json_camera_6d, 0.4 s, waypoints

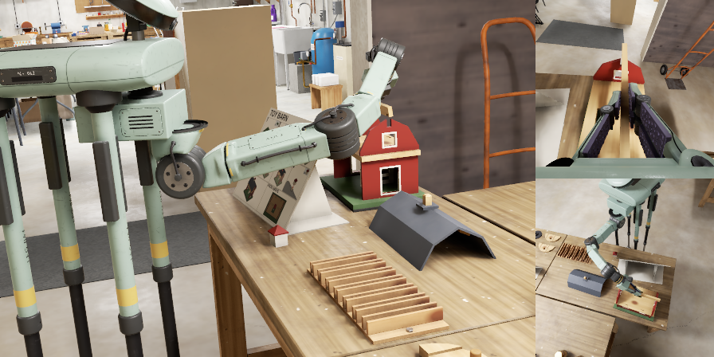R 305 -234 2031, -4 37 93, 95 -26 15, 11. Base. Camera 614, -7 -96 -26
{"arm": {"position": [0.305, -0.234, 2.031], "rotation": [-0.299, -0.892, 0.339, 0.953, -0.263, 0.150], "gripper": 0.011}, "base": [0.000, 0.000, 0.000]}

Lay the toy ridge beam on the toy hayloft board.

{"arm": {"position": [0.306, -0.226, 2.031], "rotation": [-0.315, -0.886, 0.339, 0.948, -0.282, 0.145], "gripper": 0.000}, "base": [0.000, 0.000, 0.000]}
